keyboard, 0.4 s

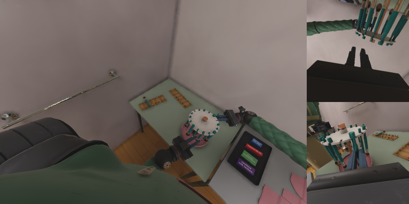R 447 635 381, -99 12 4, 4 -1 100, 8. L 231 564 202, 90 0 44, -44 0 90, 16. Base. Camera 1565, 0 76 64, 100 1 0

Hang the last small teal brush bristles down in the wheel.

R> a2 r1 s32 e8 j5 x1 L> a1 w1
